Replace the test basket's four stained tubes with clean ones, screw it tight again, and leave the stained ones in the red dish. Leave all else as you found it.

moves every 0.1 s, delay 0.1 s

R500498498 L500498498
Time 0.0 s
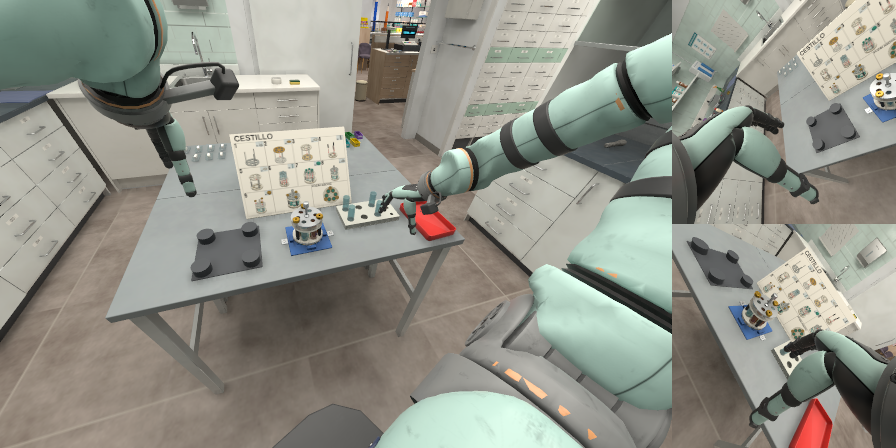C541 R539593359500600500441500581080t513490603i518589604m503590605e580497297 L444545326500600500559500420081t513510603i518411604m503410605e407513253

B502497500
B506488500
B511476500
B515466500
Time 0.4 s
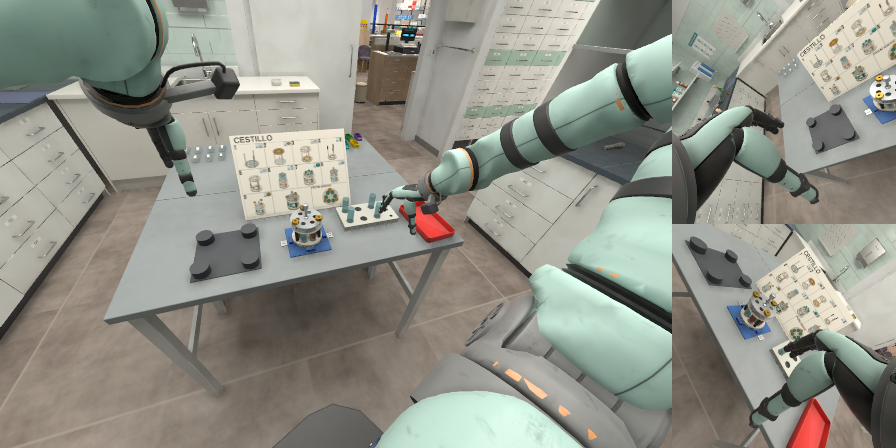C541 R540592360500600500441500581080t513490603i518589604m503590605e581497298 L445545327500600500559500420081t513510603i518411604m503410605e408513254

B520457500
B523449500
B525445500
L500499499 B526444500
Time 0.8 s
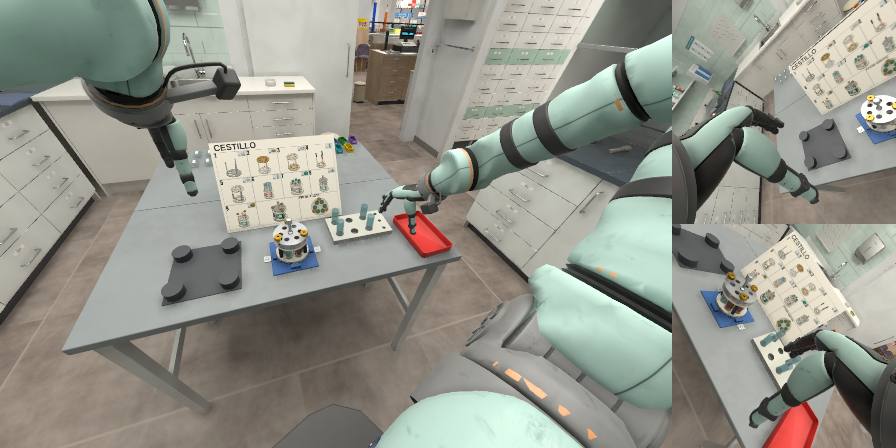C541 R540593359500600500441500581080t513490603i518589604m503590605e579497294 L445545327500600500559500420081t513510603i518411604m503410605e406513251

B526445500
B524449500
B521455500
B517463500
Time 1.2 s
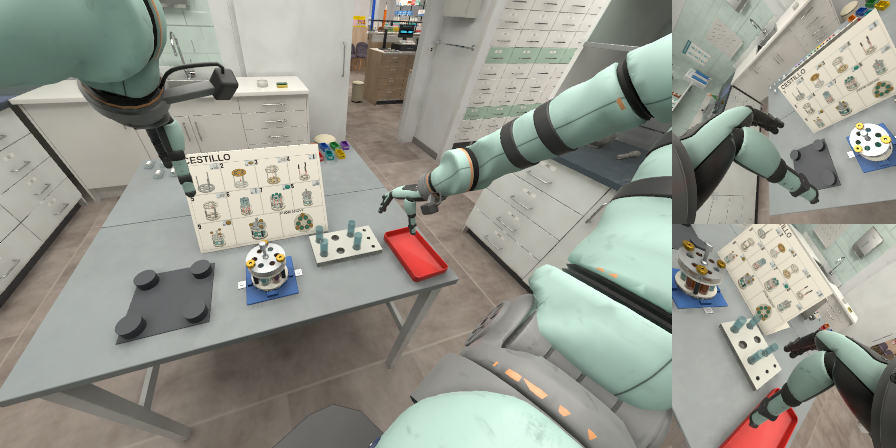C541 R539593358500600499441500581080t513490603i518589604m503590605e578497293 L444546326500600500559500420081t513510603i518411604m503410605e405513249

B512473500
B507485500
hold
hold
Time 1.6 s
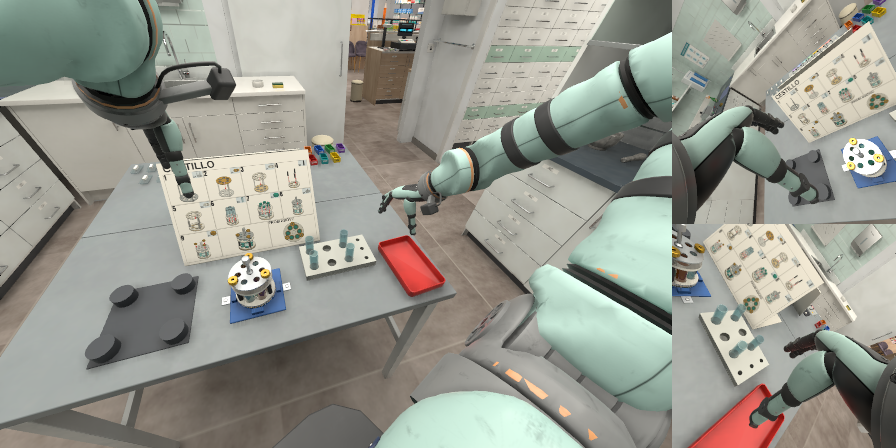C542 R539593357500600499441500581080t513490603i518589604m503590605e578496294 L444545325500600499559500420081t513510603i518411604m503410605e405513250

hold
hold
hold
R502500502
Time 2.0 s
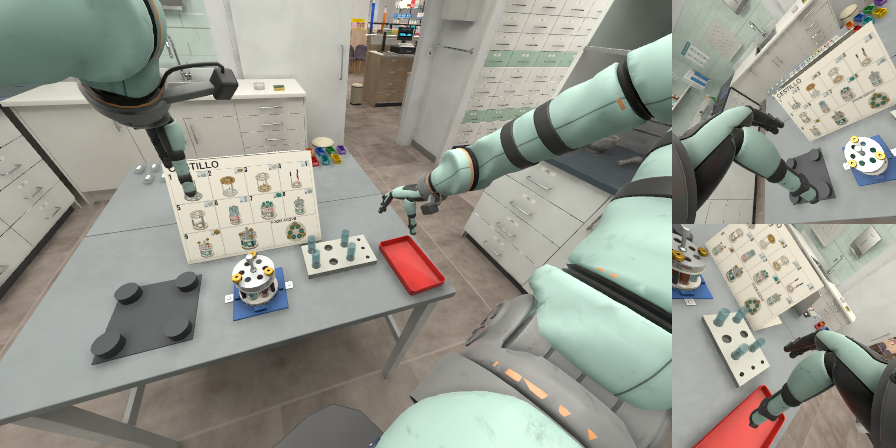C541 R540593359500600500441500581080t513490603i518589604m503590605e581497298 L445545326500600500559500420081t513510603i518411604m503410605e408513254

L500498499
R499496497e501503496 Le500502500
Re502508493 L498497495e501505501
Re502511490 Le503507502
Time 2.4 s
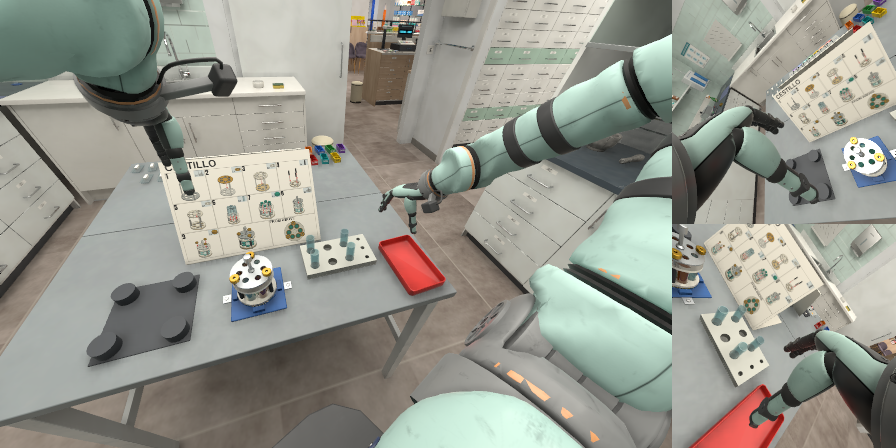C541 R540591358500600500441500581080t513490603i518589604m503590605e581496295 L444544325500600500559500420081t513510603i518411604m503410605e407512252

Re503513489 Le503508502
Re507518487 L501497500e503509502
Re513524486 Le503509501
R500497498e516529486 Le503510501
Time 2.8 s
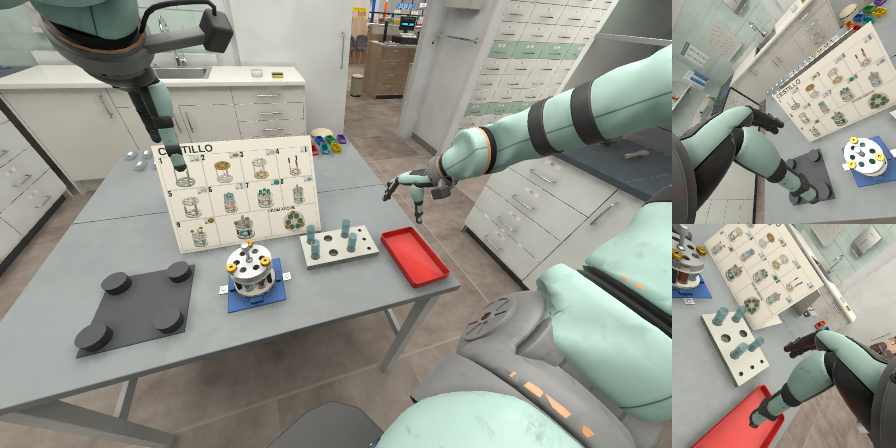C543 R542583356500600500441500581080t513490603i518589604m503590605e585494288 L447536323500600500559500419081t513510603i518411604m503410605e410508250

Re516530487 Le503510501
Re515531490 Le503511502
R500498498e513530493 L499498497e503510502
R500499499e511527496 L500499498e503508502
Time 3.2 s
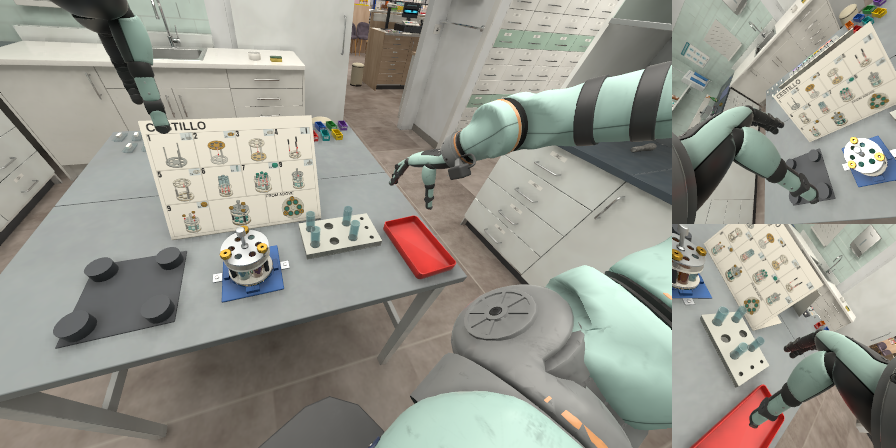C544 R545574351500600500441500581080t513490603i518589604m503590605e594497278 L450526319500600500559500419081t513510603i518411604m503410605e414502247

Re508521499 L500500499e502507502
R500499499e505514500 Le501505502
Re502507502
hold
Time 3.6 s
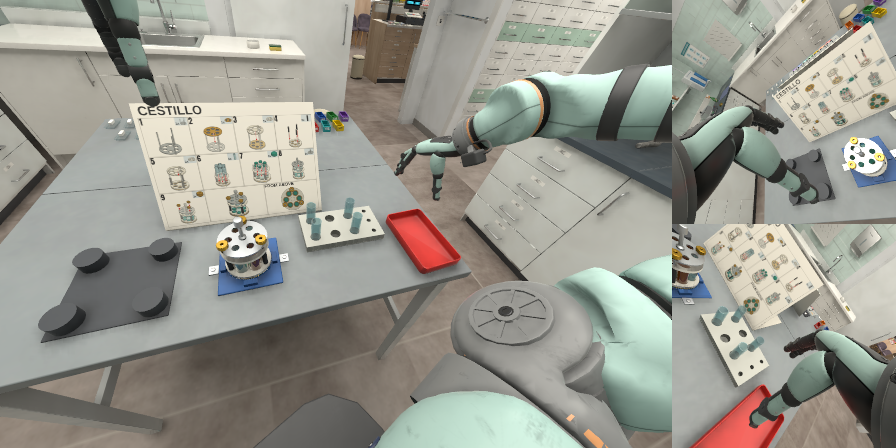C545 R547569349500600500441500581080t513490603i518589604m503590605e600502273 L451521317500600500559500419081t513510603i518411604m503410605e417500245

hold
hold
hold
hold
hold
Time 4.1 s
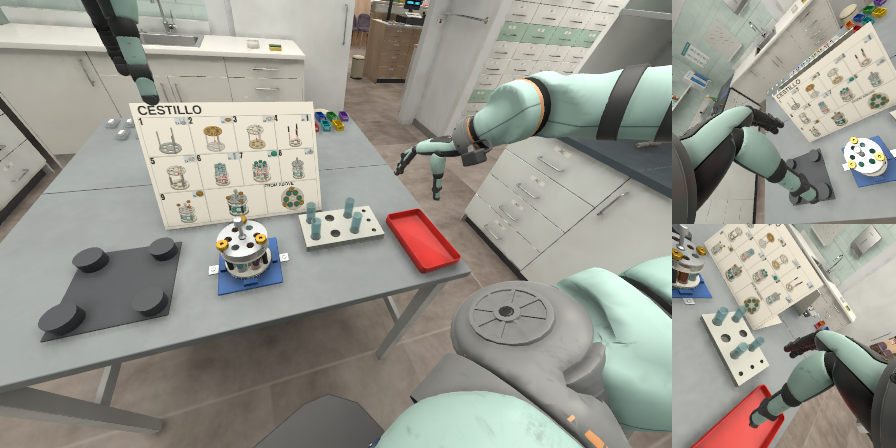C545 R547569349500600500441500581080t513490603i518589604m503590605e600502273 L451521317500600500559500419081t513510603i518411604m503410605e417500245

Li501500500m501500500
Li502500500
Lm502500500
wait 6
Ri501500500m501500500
Ri502500500
Rm502500500
hold
hold
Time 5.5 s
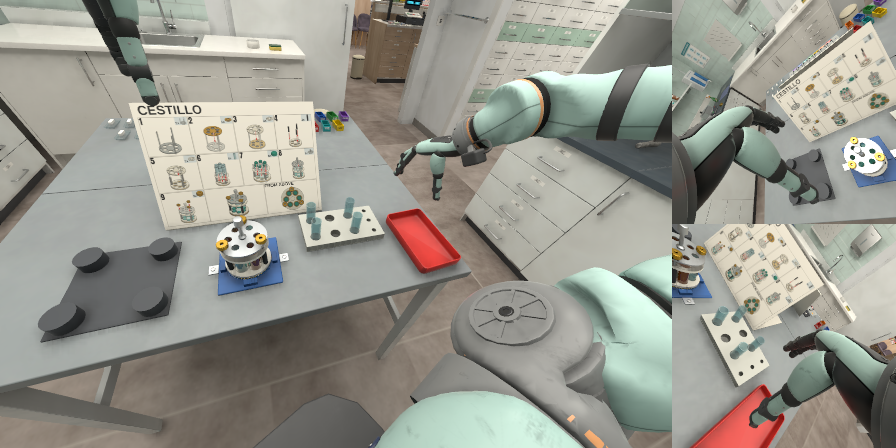C545 R547569349500600500441500581080t513490603i520589604m505590605e600502273 L451521317500600500559500419081t513510603i520411604m506411605e417500245

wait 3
R497498498501499501500
R493498497501496504500e502503503
R489497497502494507500e504505503
R484496498504492509500e506508504
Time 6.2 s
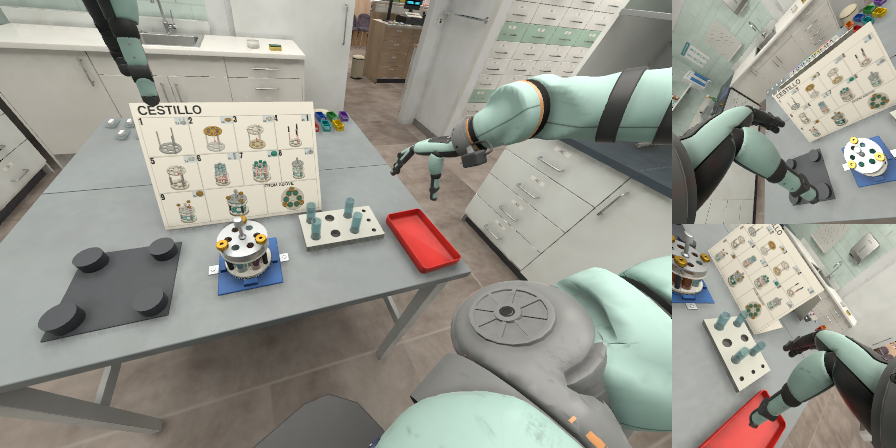C545 R544569349496600501438497578080t513490603i520589604m506590605e600503273 L451521317500600500559500419081t513510603i520411604m506411605e417500245

R480494499507490512500e507510506
R477492501509490515500e509512507
R476489503511491516500e510515508
R477487506514493516500e510517509
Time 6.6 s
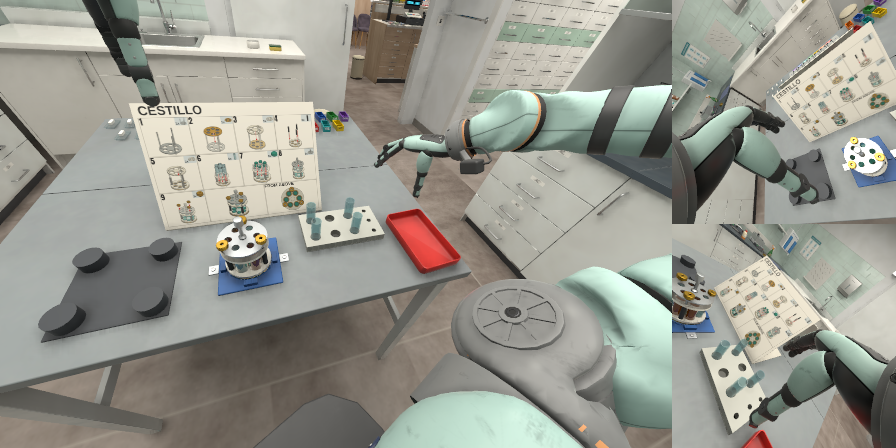C545 R535566350476597510430476567080t513490603i520589604m506590605e603507275 L451522317500600500559500419081t513510603i520411604m506411605e417500245

R480486510516497515500e510518510
R485488513516502513500e510519512
R490492516515506509500
R494497517512509505500e507521515
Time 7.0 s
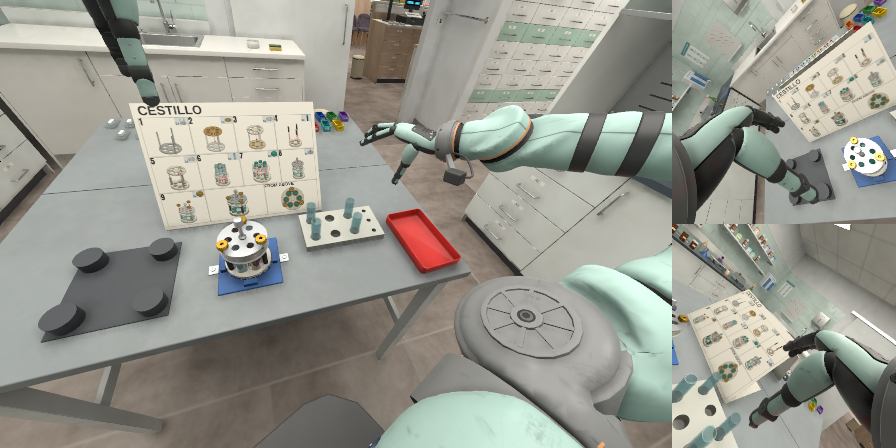C545 R526561357458585531437447557080t513490603i520589604m506590605e607514279 L451522317500600500559500419081t513510603i520411604m506411605e416500245

R498502517508511501500e505522516
R501508516504513496500e504521517
R502510513499513493500e502520519
R501510509493512492500e500519521
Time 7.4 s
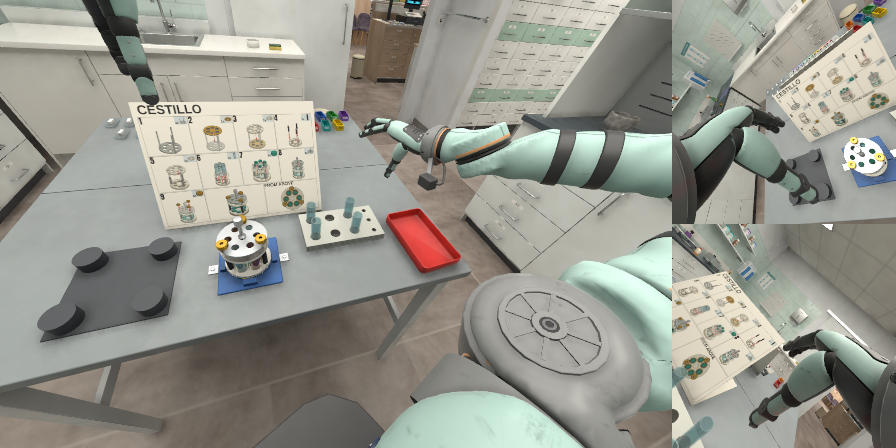C545 R526563365466582546446443562080t513490603i520589604m506590605e610522285 L451521317500600500559500419081t513510603i520411604m506411605e417500245

R498508505489510492500e497517522
R494504499487506492500e494514522
R491501493485502492500e493511521
R489498486485499492500e492507520
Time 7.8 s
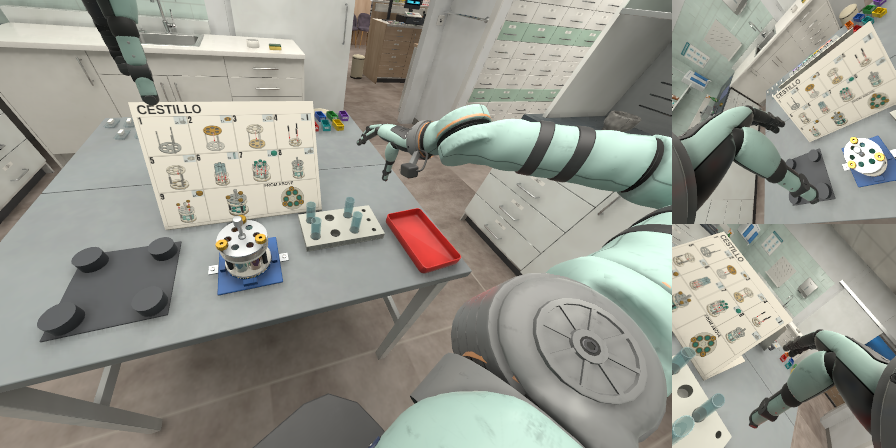C545 R525567367481592534448461576080t513490603i520589604m506590605e609530294 L451521317500600500559500419081t513510603i520411604m506411605e417500245

R488496481485495491500e490502519
R489494478486492491500e490501517
R491494477488491491500e491500514
R493493479490490492500e492497511
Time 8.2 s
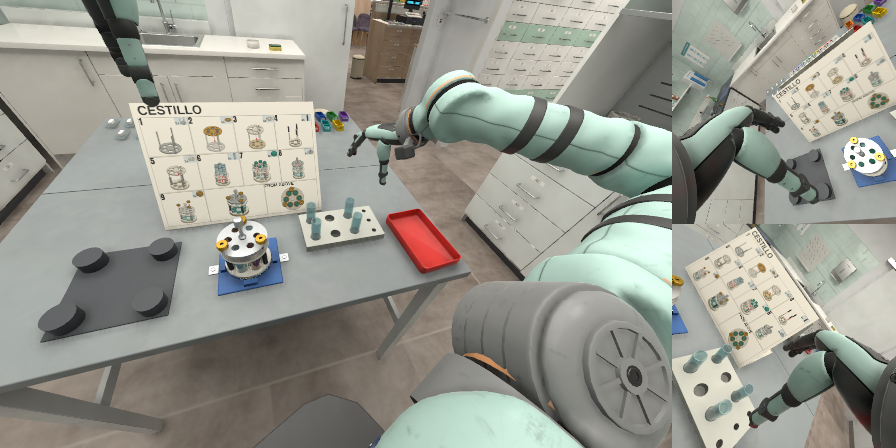C545 R521567358492599512438486577080t513490603i520589604m506590605e606532302 L451521317500600500559500419081t513510603i520411604m506411605e417500245

R495493482492491494500e494497508
R496493486495493496500e495497506
R498495490497496498500
R499496495498498499500
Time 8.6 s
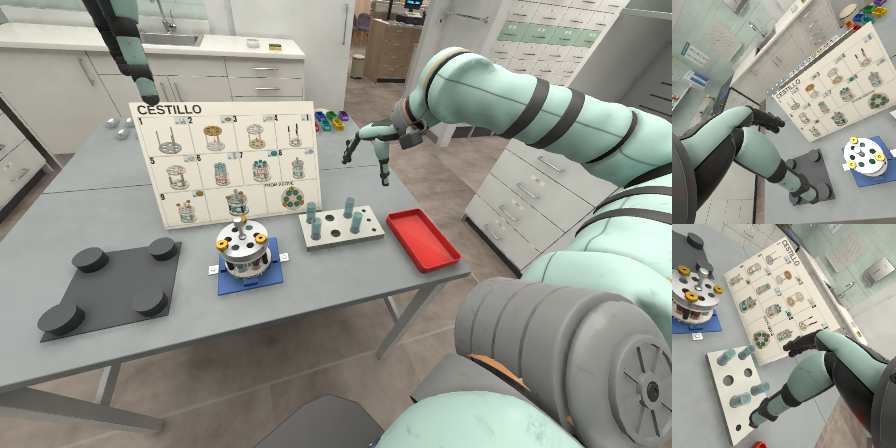C545 R519565351499600501428499569080t513490603i520589604m506590605e603531305 L451521317500600500559500419081t513510603i520411604m506411605e417500245

hold
hold
R500499498
hold
L501500498500501500500t500497501i500506501m500503500
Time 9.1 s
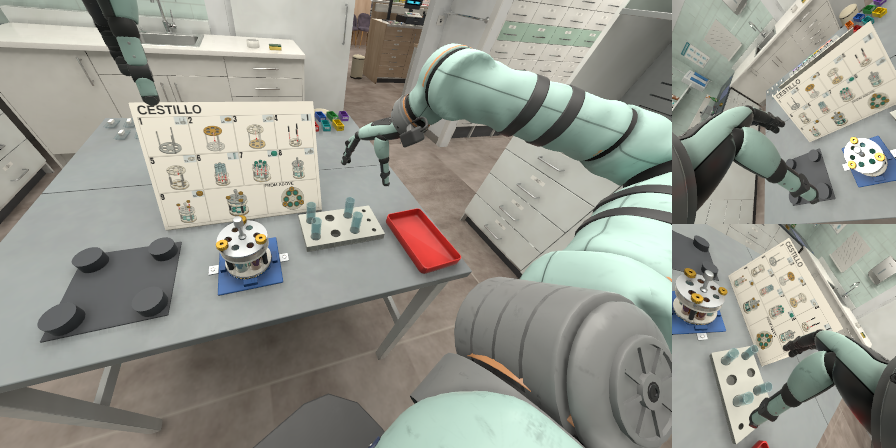C545 R519564350500600500427500569080t513490603i520589604m506590605e603531305 L451521317500600500559500419081t513510603i520411604m506411605e417500245

L504508500500506500500t500492501i500512501m500509500
L507518503500513500500t500489501i500514501m500512500
L510529505500521500500t500488500i500511500m500512500
L513537507500526499500t500489500i500511500m500512500
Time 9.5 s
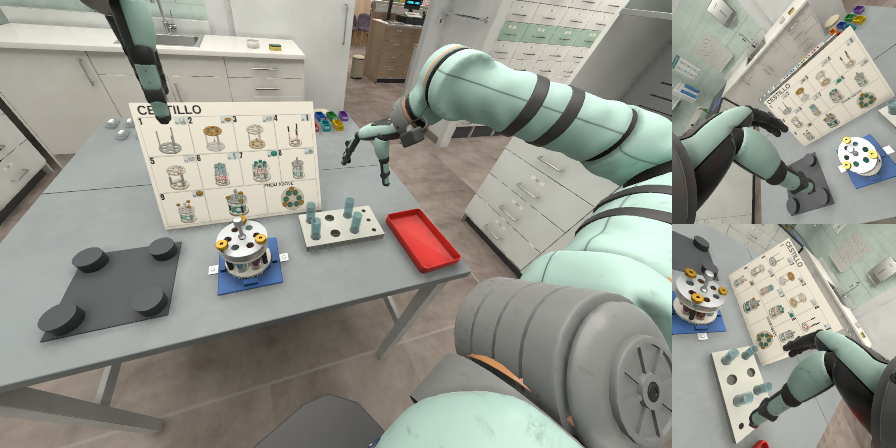C545 R519564351500600500427500569080t513490603i520589604m506590605e603531305 L454527319500600500547500412066t513501605i520425606m506421605e414504247

L515541508500528499500t500489500i500511500m500512500
L517543508500529500500t500488500i500510500m500512500
L518544508501530500500t500489500i500505500m500505500e492558517
R500498498 L518544508501530499500t500497500i500503500m500505500
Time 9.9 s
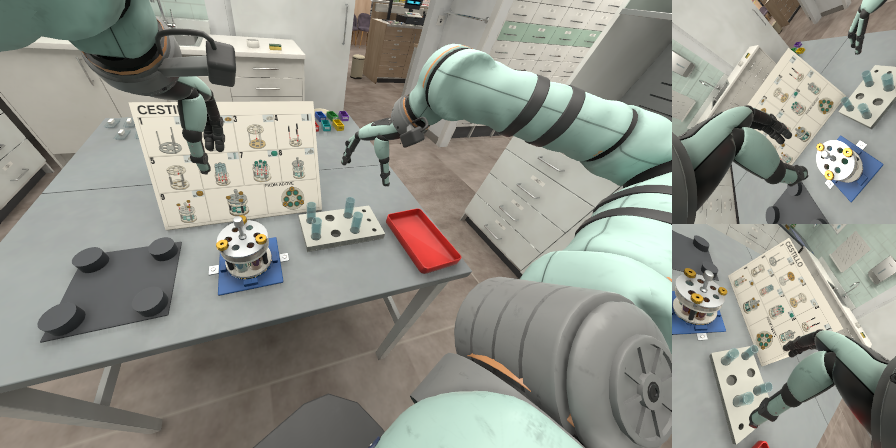C545 R519564350500600500427500569080t513490603i520589604m506590605e603531305 L461546323499600499505499400038t513487605i520437606m506435605e408523254

L517543509500530499500t500497500
L516543509500530500500i500503499
L515541508500528500500t500493499i500504499m500503499
L513536506500525500500t500499500i500501500m500501500
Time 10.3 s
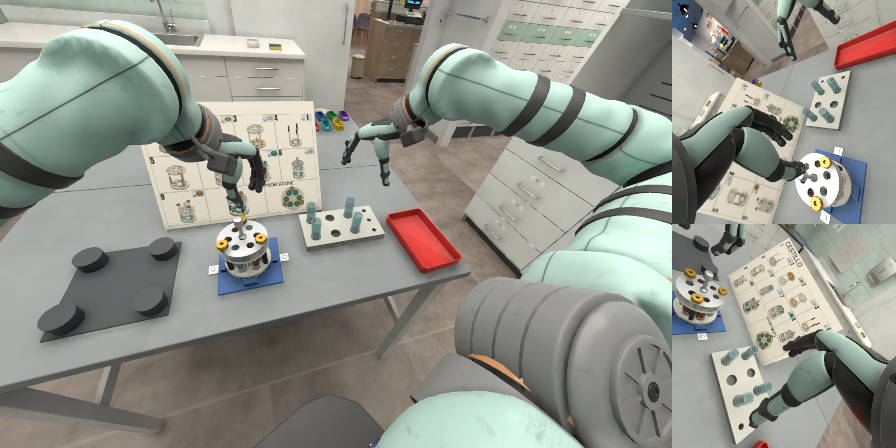C545 R519564350500600500427500569080t513490603i520589604m506590605e603531305 L469566327500600499461499408031t513483605i520440605m506439605e408546259

L510526504501519499500i500498500
L507517502501513499500
L504508500500507500500t500501500
hold
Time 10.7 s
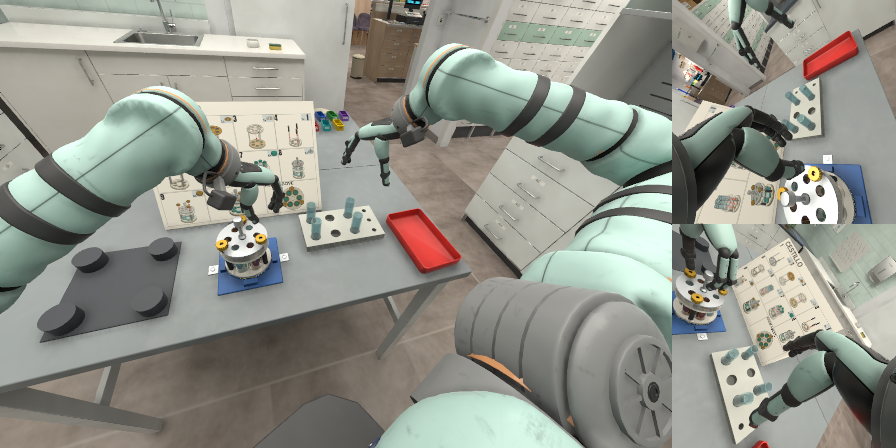C545 R519564350500600500427500569080t513490603i520589604m506590605e603531305 L473577329500600500438500421030t513482605i520439605m506439605e412559261

hold
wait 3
L499497497
hold
hold
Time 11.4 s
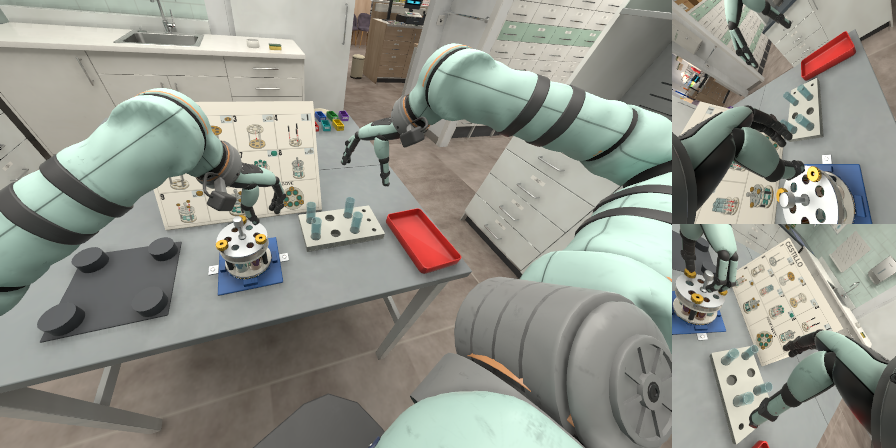C545 R519564350500600500427500569080t513490603i520589604m506590605e603531305 L473577329500600500438500422030t513482605i520439605m506439605e412559261

hold
Le499494500
Le492477498
Le489463496
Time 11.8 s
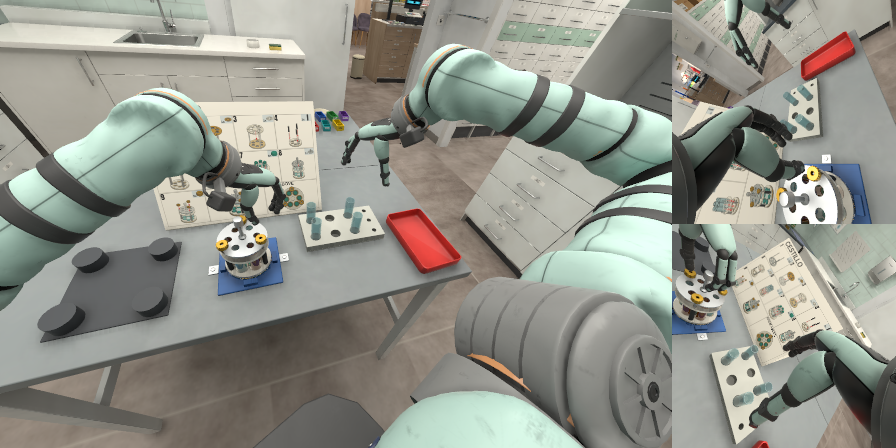C545 R519564350500600500427500569080t513490603i520589604m506590605e603531305 L473577329500600499438500422030t513482605i520439605m506439605e411558261

Le492459495
Le496457494
Le501458495
Le504462495
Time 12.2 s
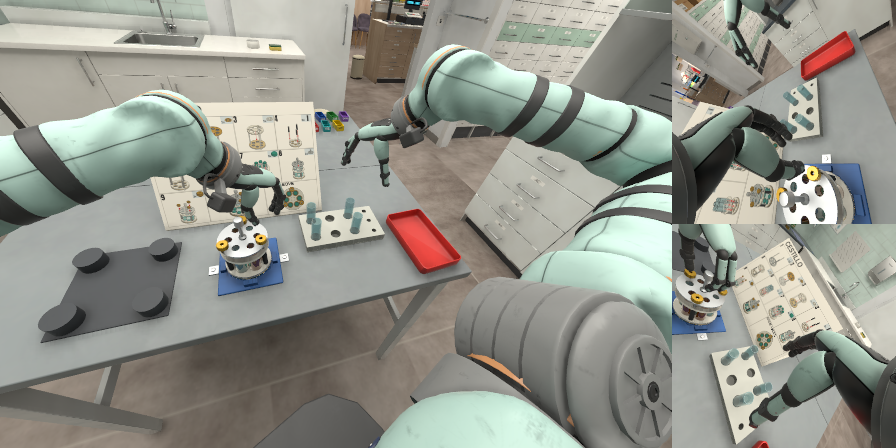C545 R519565351500600500427500569080t513490603i520589604m506590605e603531305 L473577329500600500438499422031t513482605i520439605m506439605e407540258

Le505474497
hold
hold
hold
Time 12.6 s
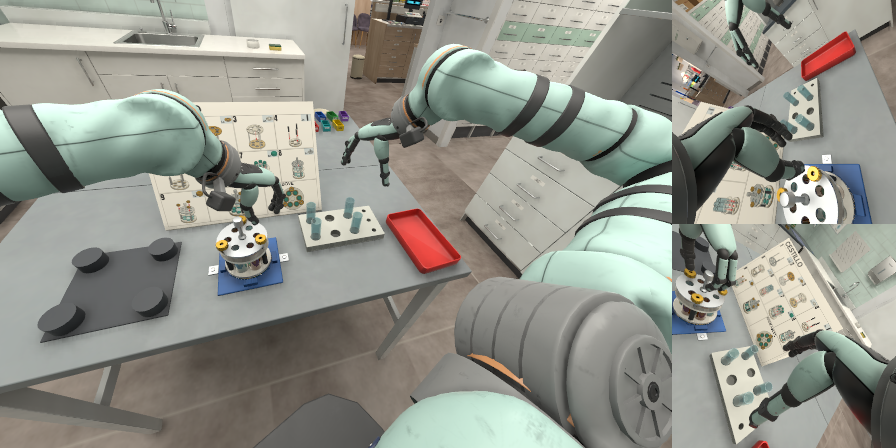C545 R519564350500600500427500569080t513490603i520589604m506590605e603531305 L473577329500600500438500422031t513482605i520439605m506439605e409529257

hold
L496507499
L493517500
L490524500
L489527500
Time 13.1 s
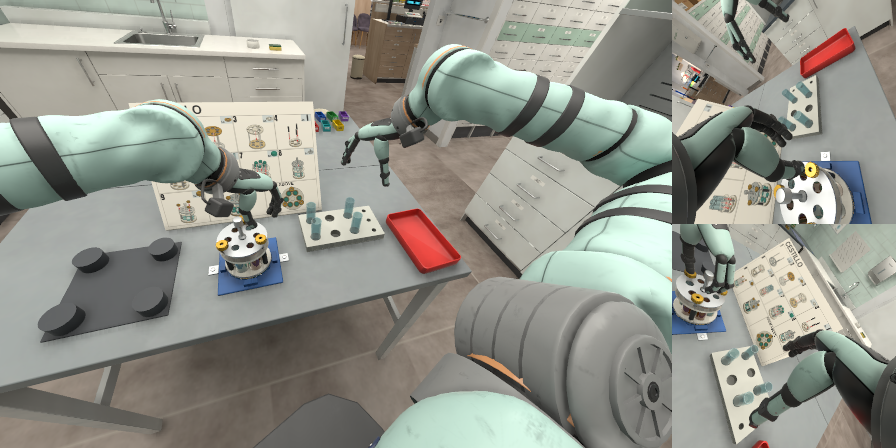C545 R519564350500600500427500569080t513490603i520589604m506590605e603531305 L471581330500600500438500422031t513482605i520439605m506439605e408531257

L492523500
L496518499
L499515498
L500512498
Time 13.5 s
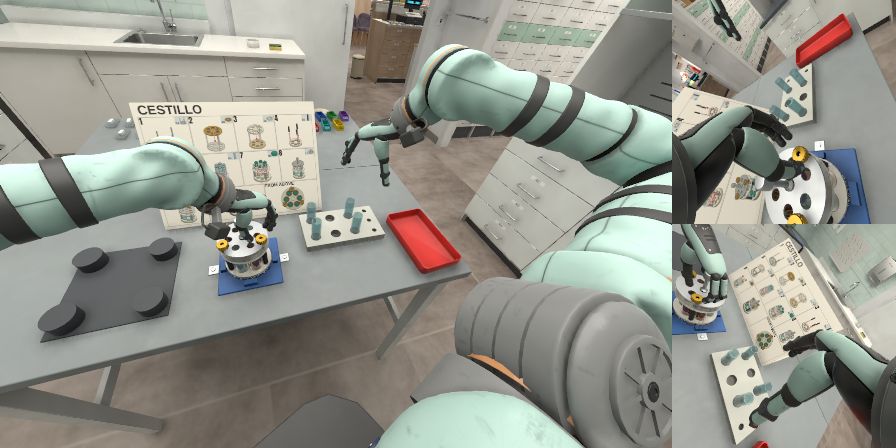C545 R519564350500600500427500569080t513490603i520589604m506590605e603531305 L468592330500600499438500422031t513482605i520439605m506439605e406538257

L500507499
hold
hold
L500498498
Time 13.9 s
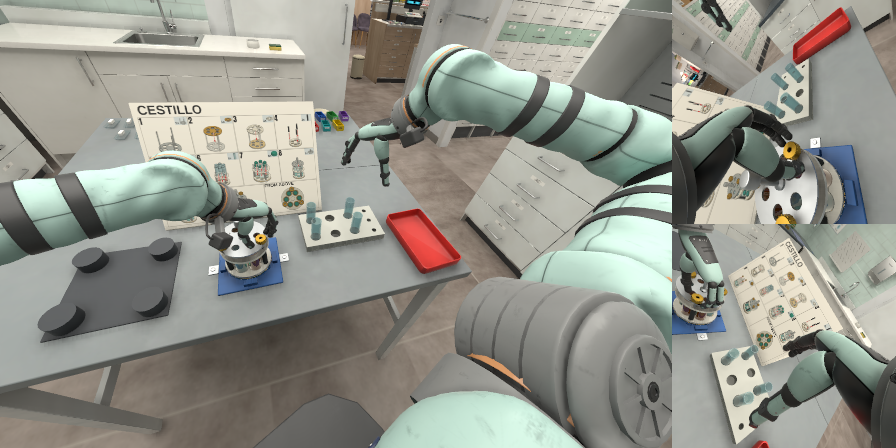C545 R519564350500600500427500569080t513490603i520589604m506590605e603531305 L468596330500600500438500422031t513482605i520439605m506439605e406541257

Lt500497500i500502500m500503500
Lt500494500i500507500m500505500
Li500509500m500505500
Lt500495500i500504500m500505500
L500498498500499500500t500496500i500499500m500505500
Lt500500499i500501500m500501500
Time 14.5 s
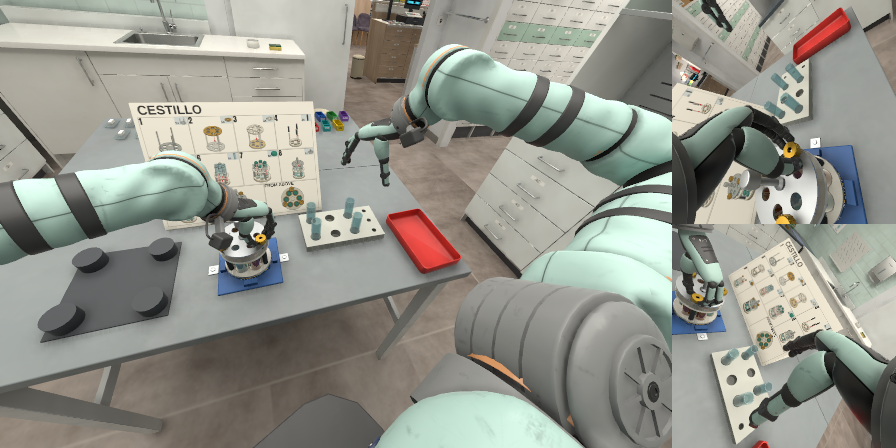C545 R519564350500600500427500569080t513490603i520589604m506590605e603531305 L468596330500600500438500422019t513477605i520445605m506445605e406541257

Lt500497499i500503500m500502499
L499499498501499500500t501493498i500505499m500504498
L499499498501496500500
L500498498500482500500i499505499
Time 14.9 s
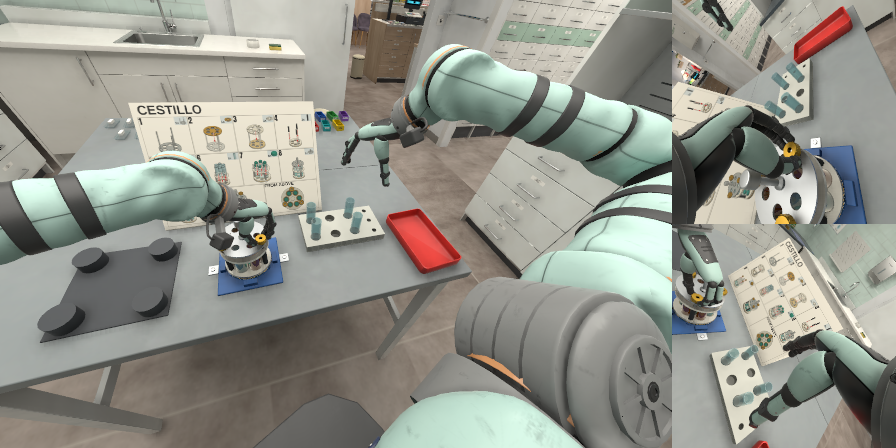C545 R519564350500600500427500569080t513490603i520589604m506590605e603531305 L468596330500600500439500421017t513475604i520446605m506446605e405540257

L500498498499466500500t500494499
L500498498500459500500m499504499
L500499498501458501500t501493498m499505498
L500499499500457501500t502491497i499505498
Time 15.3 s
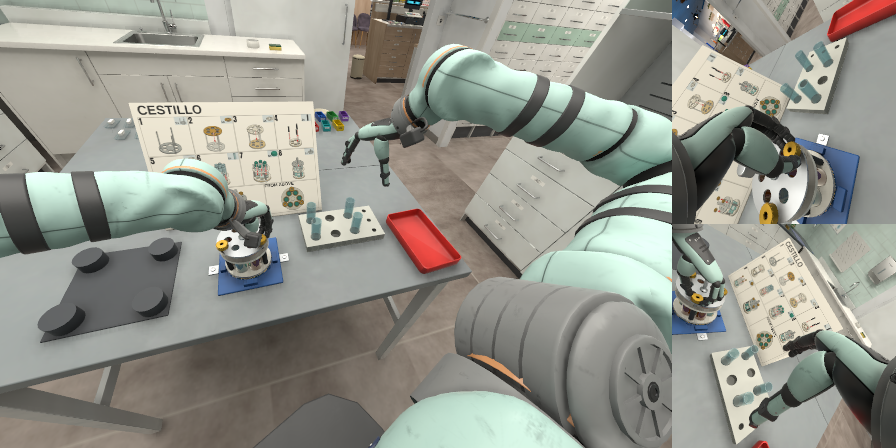C545 R519564350500600500427500569080t513490603i520589604m506590605e603531305 L468596330500600499477499403016t512474604i520446606m505446605e410530258

L500498499500457500500i499506498
L500498499500457500500
L500498499500461501500e543487510
L500498498500476501500
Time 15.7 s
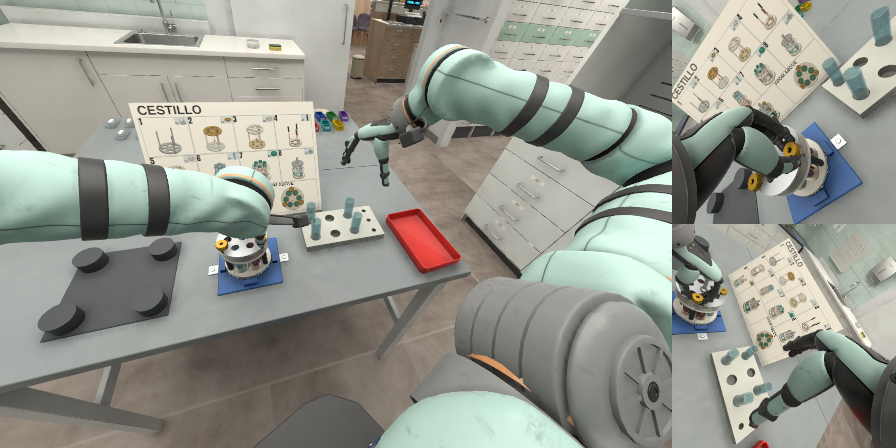C545 R519564351500600500427500569080t513490603i520589604m506590605e603531305 L468596330501600499541499409015t512475604i520447605m505447605e425522263

L500498498501491501500
Lt502494499i499503500m500502500
hold
Lt501495499i499503499m500501499
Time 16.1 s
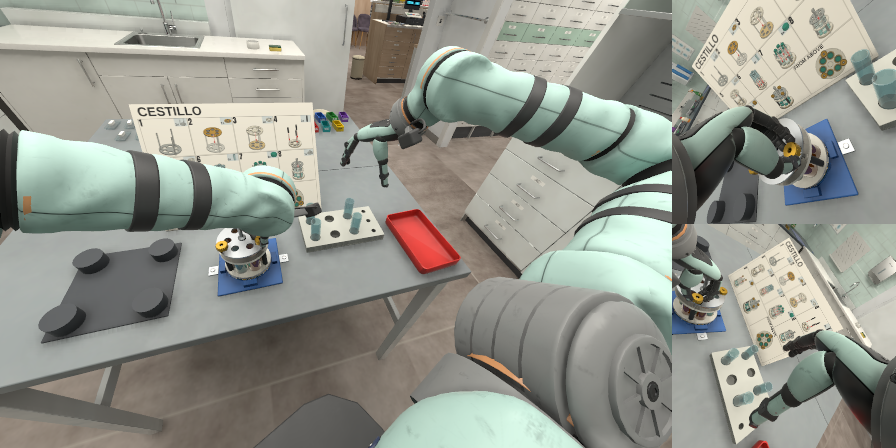C545 R519565351500600500427500569080t513490603i520589604m506590605e603531305 L468596330500600500560500420015t512475604i520447605m505447605e433520264

L500499499500501500500t500498499i500501499m500501499
L499499498500505500500t499500500i500500499m500500499
L499498498499523500500t500501500i500499500m500499500
L500499498499541500500t500501500i500498500m500498500
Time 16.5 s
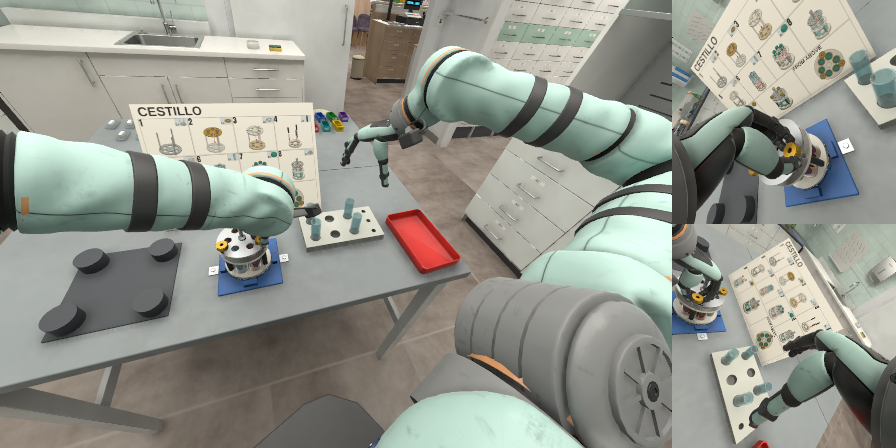C545 R519565351500600500427500569080t513490603i520589604m506590605e603531305 L467596330500600500557500418017t512476604i520446605m505447605e431520264

L499499498500549499500i500499500
L499498498500551499500
L499498498500551499500
L500498499500551499500
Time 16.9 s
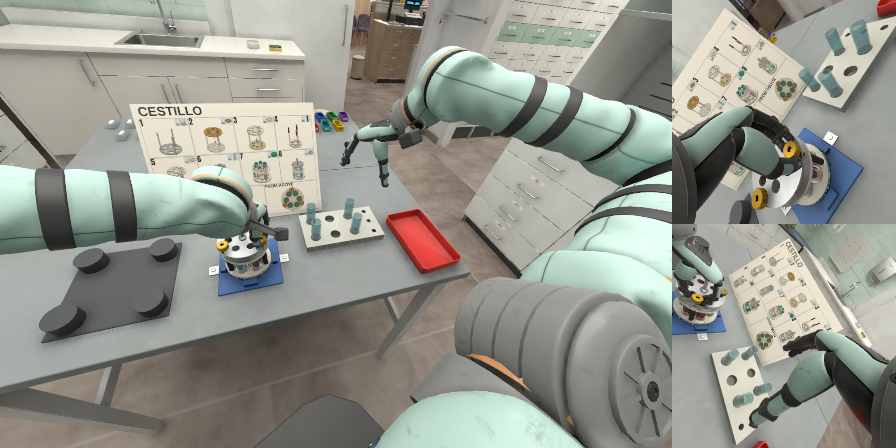C545 R519565351500600500427500569080t513490603i520589604m506590605e603531305 L468596330499600499492499400020t512477604i520444605m505445605e414528259

L500498499501551499500
L500498499501551498500
L499499499500551498500
L499499499500547499500
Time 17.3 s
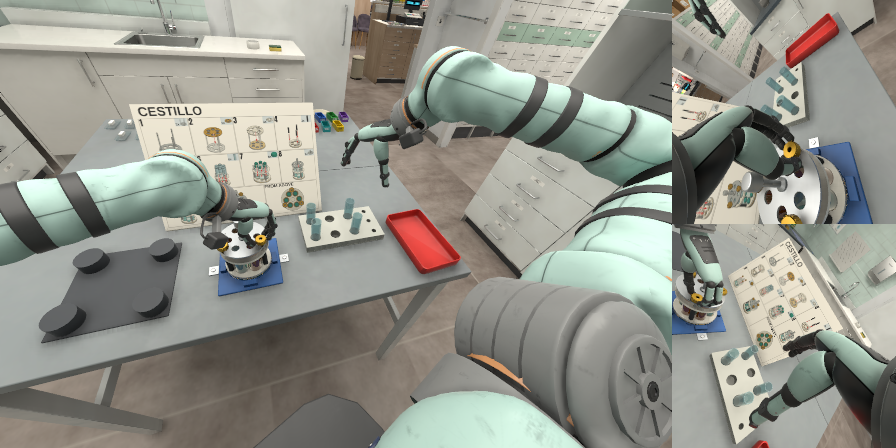C545 R519565351500600500427500569080t513490603i520589604m506590605e603531305 L468596330499600500425499434020t512477604i520444605m505444605e406545258

L501499499500530499500
hold
hold
L499498497501500500500t500501500i500499500m500499500
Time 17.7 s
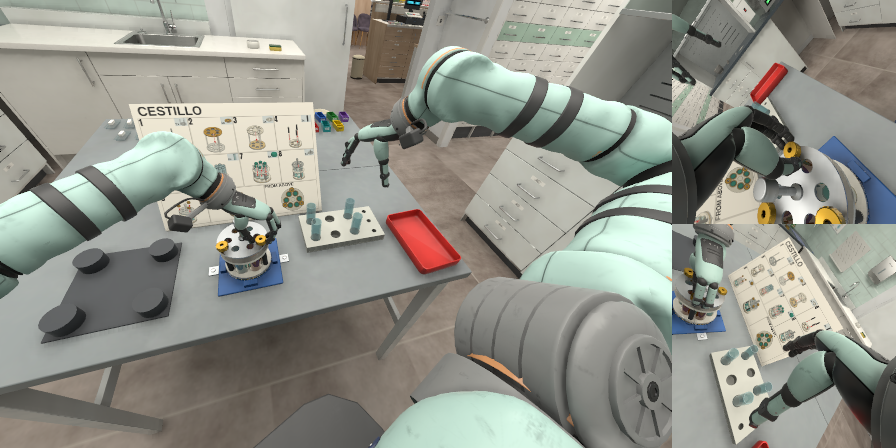C545 R519565350500600500427500569080t513490603i520589604m506590605e603531305 L468596330500600499403500474020t512477604i520444605m505444605e412553261

hold
hold
hold
hold
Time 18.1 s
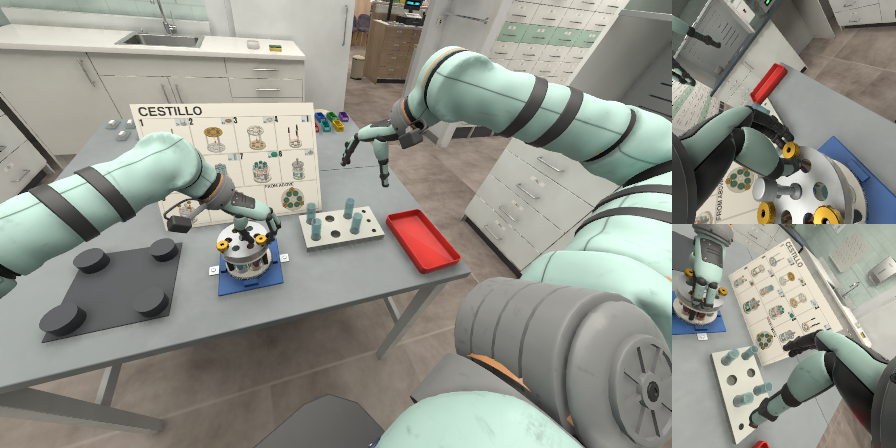C545 R519565351500600500427500569080t513490603i520589604m506590605e603531305 L467596330500600500403500474022t512478604i520443605m505444605e412553262

Lt500496500i500505500m501504500
L499498499500499500500
Lt500496500m500504500
L500499498500496500500t501498499i499501499m500501499
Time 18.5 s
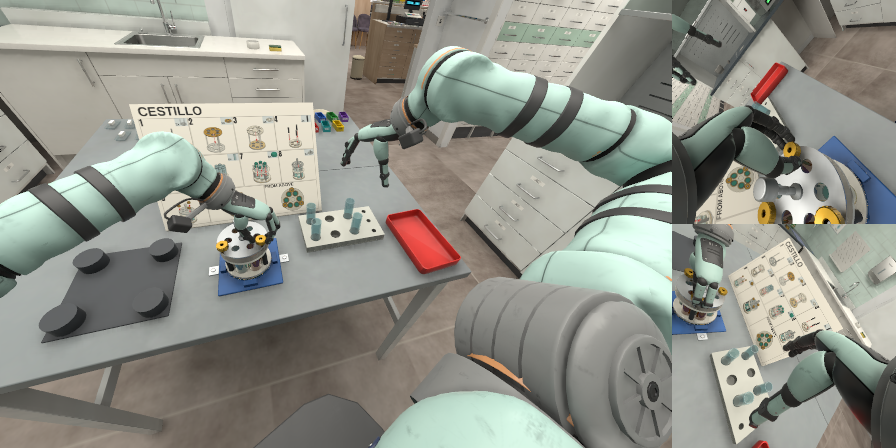C545 R519565351500600500427500569080t513490603i520589604m506590605e603531305 L467596331500600500404500473017t512475604i521446606m506445605e412553262

L499499498500478501500t501494498i499503498m500502498
L499499499500459501500t501490497i499504498m500504498e481474489
L500498498501451500500t501492498i499505499
L500498497501449499500t501492498
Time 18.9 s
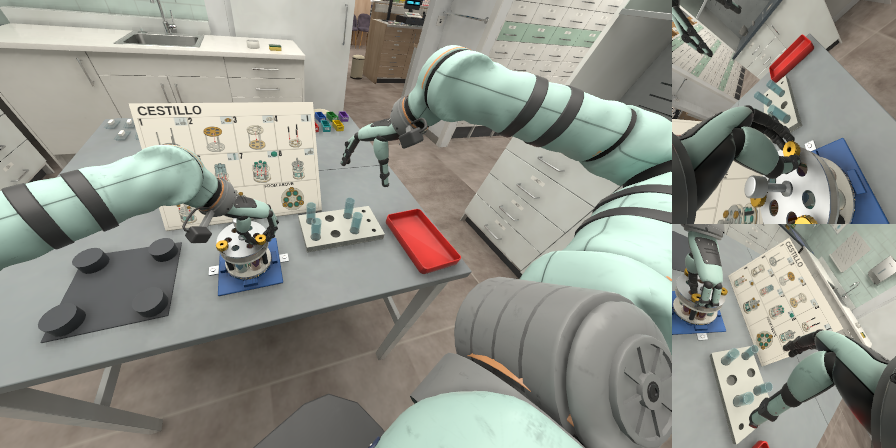C545 R519565350500600500427500569080t513490603i520589604m506590605e603531305 L468596331499600499423499436016t513474604i520446605m506446604e407547259

L500498498500449499500
L501498498500449500500
L500498498501449500500
L500498499501449501500
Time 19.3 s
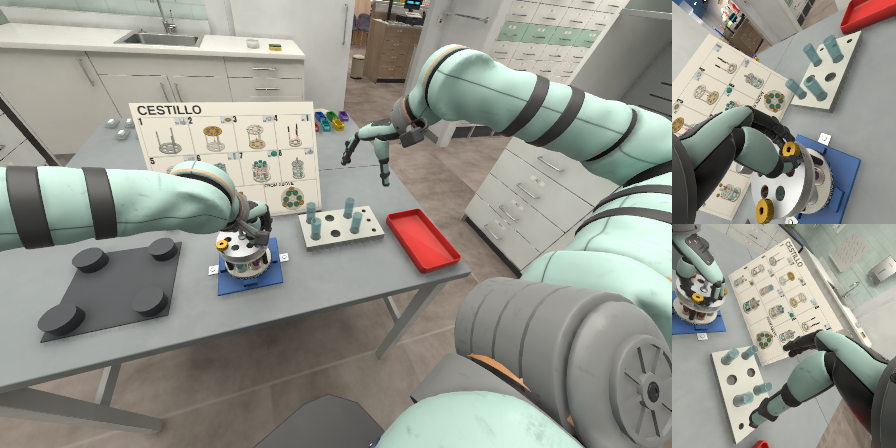C545 R519565351500600500427500569080t513490603i520589604m506590605e603531305 L468596330500600499489499401016t512474604i520446605m506446605e412527258

L500498499500449501500
L500498499500453501500
L500498499501471501500
L499498498501489501500
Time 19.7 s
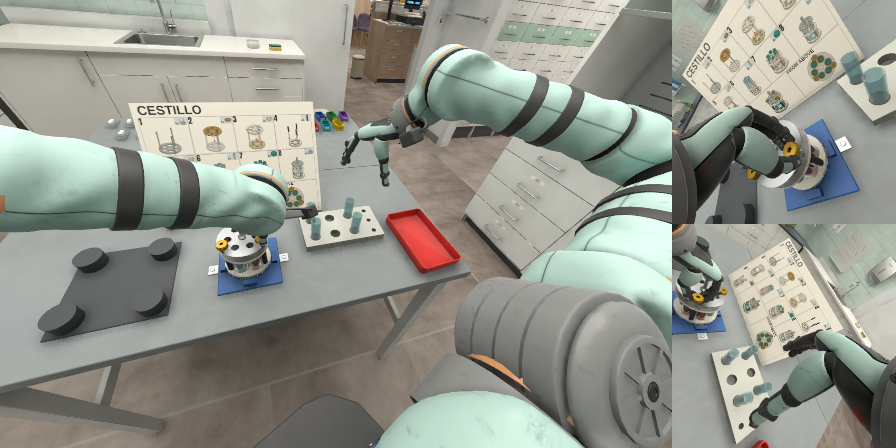C545 R519565351500600500427500569080t513490603i520589604m506590605e603531305 L468596330501600500556499417016t512474604i520446605m506446605e431519263

L499498498500498501500
hold
Lt501494498i499503499m500502499
L500499498500501500500t500498500i500501500m500501500
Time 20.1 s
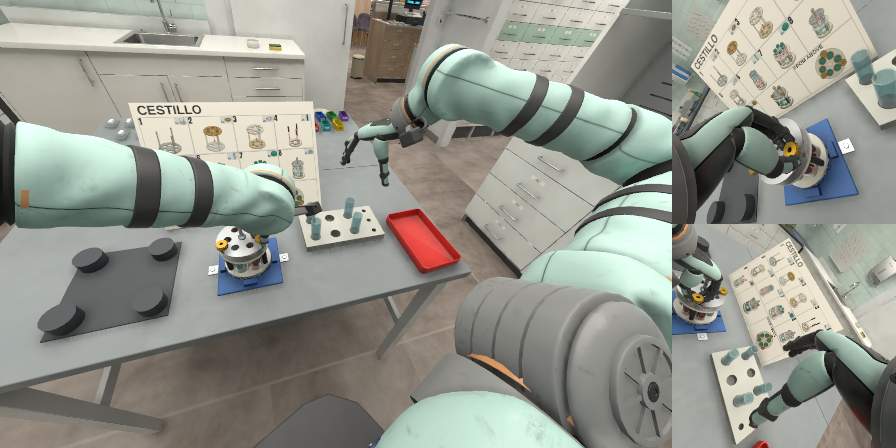C545 R519564350500600500427500569080t513490603i520589604m506590605e603531305 L468596330500600500560500420016t513474604i520446605m506446605e434518263

L499499498500505500500t500501500i500499500m500499500
L499498498500522500500t500501500i500499500m500499500e479504496
L499499498500541500500t500501500i500499500m500498500
L499499498500550499500m500499500
